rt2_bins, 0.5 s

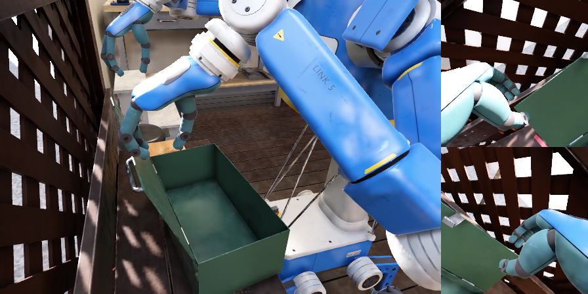R 533 -82 447, -4 6 -100, 99 10 -3, 36, tips 15 22 124, 21 72 125, 4 74 125. L 499 225 416, 7 -16 -98, -99 -10 -6, 36, tips 15 -22 124, 21 -72 125, 4 -73 125. Camera 518 596 628, -25 -82 -51, -96 27 2

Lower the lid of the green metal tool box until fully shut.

0 108 150 113 133 130 137 148 128 128 128 128 128 128 128 128 128 145 130 117 115 121 136 150 128 134 129 128 123 129 128 125 129
